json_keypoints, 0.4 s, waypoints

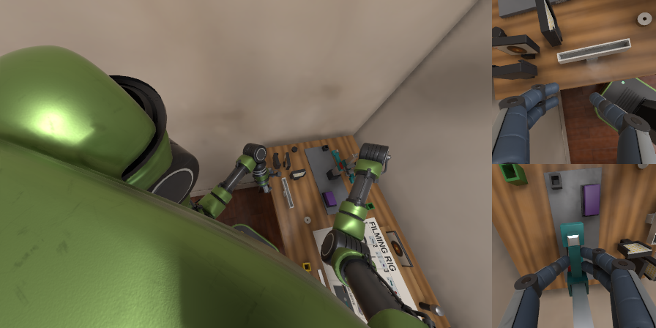R 642 -168 190, 4 11 -99, -71 70 5, 13, tips 0 -13 145, 12 17 147, -12 17 146. L 406 122 112, 32 -27 -91, -84 -52 -15, 46, tips 0 32 145, 12 -30 146, -12 -30 146. Base. Camera 83 37 962, 35 25 -90, 58 -81 0
{"right": {"points": [637.5, -181.9, 308.7, 653.6, -179.6, 188.7, 630.3, -156.6, 190.5], "thumb": [0.0, -13.2, 145.4], "index": [11.5, 16.6, 147.0], "middle": [-11.5, 16.7, 146.5]}, "left": {"points": [367.0, 153.5, 220.6, 377.9, 104.7, 106.7, 433.2, 138.5, 116.3], "thumb": [0.0, 32.3, 145.4], "index": [11.5, -30.3, 146.3], "middle": [-11.5, -30.3, 146.0]}, "base": [0.0, 0.0, 0.000]}

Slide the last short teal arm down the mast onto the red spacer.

{"right": {"points": [633.4, -187.3, 338.8, 658.9, -194.5, 217.9, 615.6, -151.9, 221.5], "thumb": [0.0, -32.5, 145.5], "index": [11.5, 32.6, 147.0], "middle": [-11.5, 33.8, 146.5]}, "left": {"points": [367.1, 153.3, 220.6, 378.1, 104.6, 106.7, 433.3, 138.4, 116.4], "index": [11.5, -30.5, 146.2], "middle": [-11.5, -30.4, 146.0]}, "base": [0.0, -0.1, 0.001]}
